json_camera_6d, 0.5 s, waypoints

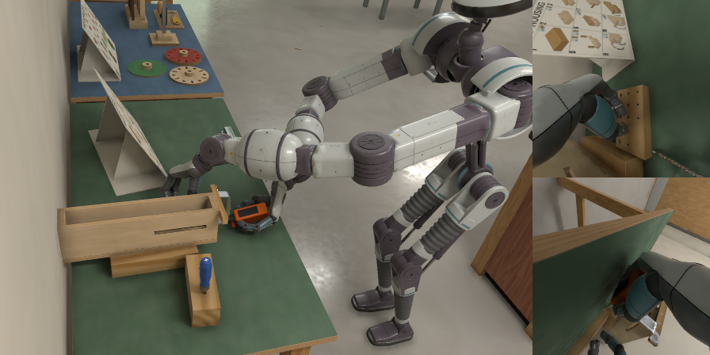R -79 125 1581, -97 25 -9, 26 82 -51, 35, tips 21 32 153, 29 88 155, 6 88 154. L -280 87 1560, -25 95 20, 81 32 -50, 17, tips 21 -39 153, 30 -76 154, 6 -78 154. Base. Camera 1888, 13 -79 -60
{"right": {"position": [-0.079, 0.125, 1.581], "rotation": [0.049, 0.514, 0.856, 0.257, 0.822, -0.509], "gripper": 0.035, "thumb": [0.021, 0.032, 0.153], "index": [0.029, 0.088, 0.155], "middle": [0.006, 0.088, 0.154]}, "left": {"position": [-0.280, 0.087, 1.560], "rotation": [0.536, -0.032, 0.844, 0.806, 0.317, -0.500], "gripper": 0.017, "thumb": [0.021, -0.039, 0.153], "index": [0.030, -0.076, 0.154], "middle": [0.006, -0.078, 0.154]}, "base": [0.000, 0.000, 0.000]}

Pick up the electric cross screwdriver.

{"right": {"position": [-0.084, 0.126, 1.580], "rotation": [0.051, 0.514, 0.856, 0.258, 0.821, -0.509], "gripper": 0.021, "thumb": [0.024, 0.069, 0.139], "index": [0.029, 0.062, 0.147], "middle": [0.006, 0.075, 0.150]}, "left": {"position": [-0.280, 0.097, 1.566], "rotation": [0.544, -0.028, 0.838, 0.801, 0.313, -0.510], "gripper": 0.019, "thumb": [0.021, -0.040, 0.153], "index": [0.032, -0.082, 0.156], "middle": [0.006, -0.078, 0.154]}, "base": [0.000, 0.000, 0.000]}
